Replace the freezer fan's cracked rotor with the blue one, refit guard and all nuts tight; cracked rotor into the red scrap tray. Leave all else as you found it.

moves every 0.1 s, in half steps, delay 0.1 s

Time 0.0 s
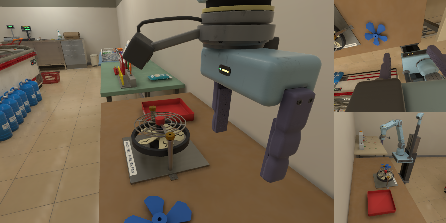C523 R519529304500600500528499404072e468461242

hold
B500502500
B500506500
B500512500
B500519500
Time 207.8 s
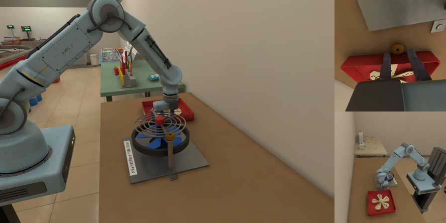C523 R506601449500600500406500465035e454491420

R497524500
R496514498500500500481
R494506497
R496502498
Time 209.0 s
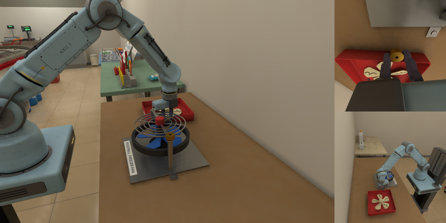C523 R504593449500600500423500436026e453487415

R499428496500396500500
R493432496500396500500
R492432491500394500500
R488434487499396499500
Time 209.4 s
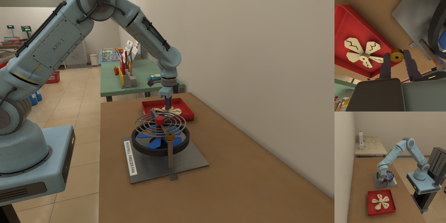C523 R503580448500600500482500402026e452482407

R484440482499400499500
R475446474500398500500
R469454464500396500500
R462470456500396500500e478472438
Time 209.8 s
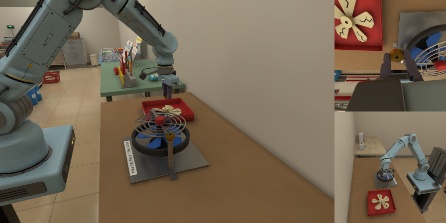C523 R499567443500600500556500417026e448475397

R456486450500396500500
R454498445500394500500
R454504447500398500500
R459510456500428500500
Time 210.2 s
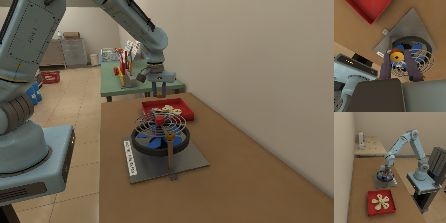C523 R488564431500600500600500490026e441469381

R469516466500466500500
R484512482500488500500
R497506494
hold
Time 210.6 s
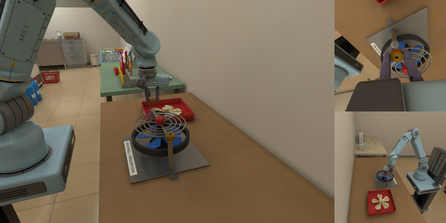C523 R484567426500600500600500507026e439467378

R500500500
hold
hold
R500500500
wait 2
R500512500
R500526500
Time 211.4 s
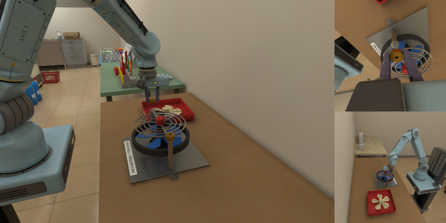C523 R484567426500600500600500506026e439467378

R500528500
R499522501
R499514501
R500510500
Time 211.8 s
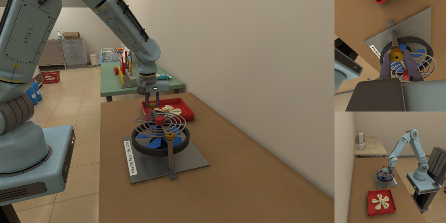C523 R484573426500600500600500507026e442469379

R500506500
R500506500
hold
R500504500
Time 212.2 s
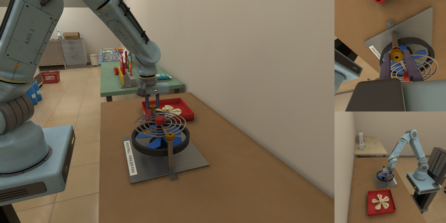C523 R484574426500600500600500506026e443470379

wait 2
R501504504500538500500
R501504510500578500500
R504504513500600500500
R505504512500608500500e493498531
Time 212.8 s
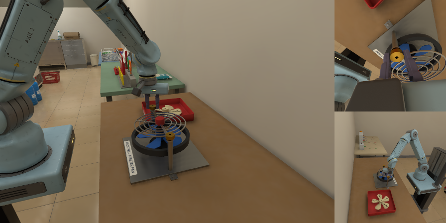C523 R484574427500600500598500478026e442469382

R510504510500616500500
R511504509501618501500
R512504508501620501500
R514504503501620501500
